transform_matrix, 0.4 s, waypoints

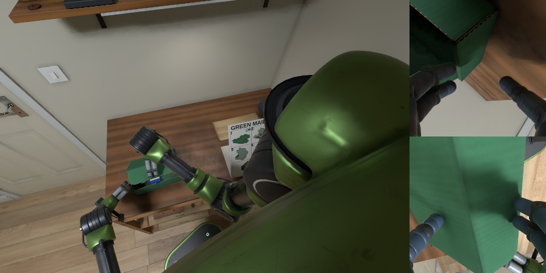R 475 -87 973, -14 20 -97, -89 41 21, 82, tips 0 -50 145, 12 49 147, -12 48 147. L 515 74 884, 51 -63 -58, 25 75 -61, 50, tips 0 34 145, 12 -33 146, -12 -32 146. Base. Head -41 57. Camera 84 -46 1709, 40 -36 -84, -66 -75 0
right matrix: -0.436 -0.890 -0.138 0.475 -0.892 0.406 0.197 -0.087 -0.119 0.209 -0.971 0.973; gripper: 0.082; thumb: 0.000 -0.050 0.145; index: 0.012 0.049 0.147; middle: -0.012 0.048 0.147
left matrix: -0.825 0.247 0.509 0.515 -0.166 0.755 -0.635 0.074 -0.541 -0.608 -0.581 0.884; gripper: 0.050; thumb: 0.000 0.034 0.145; index: 0.012 -0.033 0.146; middle: -0.012 -0.032 0.146
base: 0.000 0.000 0.000
head: -0.721 1.001

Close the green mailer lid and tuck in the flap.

right matrix: -0.436 -0.890 -0.138 0.476 -0.892 0.406 0.197 -0.086 -0.119 0.209 -0.971 0.973; gripper: 0.081; index: 0.012 0.048 0.147; middle: -0.012 0.049 0.147
left matrix: -0.975 0.221 0.010 0.548 0.129 0.603 -0.788 0.059 -0.181 -0.767 -0.616 0.878; middle: -0.012 -0.033 0.146
